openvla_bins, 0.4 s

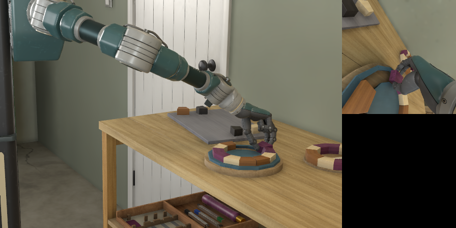R 276 90 1711, 28 96 -1, 87 -25 43, 27, tips 15 25 124, 24 67 125, 6 67 125, -10 42 56, -22 42 51. Base. Camera 565, 2 -97 -25

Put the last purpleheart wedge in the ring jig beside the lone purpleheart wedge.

128 131 130 117 122 148 32 128 128 128 128 128 128 128 128 128 128 128 128 128 128 128 128 128 128
